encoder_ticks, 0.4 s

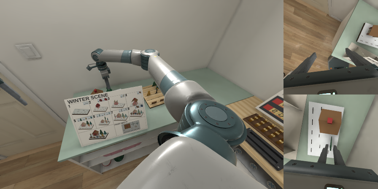R joints 86 37 -89 69 88 -88 -38, 739 -326 121, 0 0 -100, 94 -35 0, 22. L joints 104 27 -90 80 101 -99 58, 684 160 308, 0 0 -100, 9 -100 -1, 128. Torso joints 704. Base. Head -47 44. Camera 113 -61 633, 49 -53 -70, -73 -68 0
3030,2474,1036,2834,3044,1052,1616,22,3230,2358,1024,2956,3197,926,2712,128,704,0,0,2048,1512,2550

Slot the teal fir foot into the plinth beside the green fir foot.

3070,2483,1054,2845,3059,1001,1617,22,3230,2359,1024,2956,3197,926,2712,128,704,0,0,2048,1514,2549
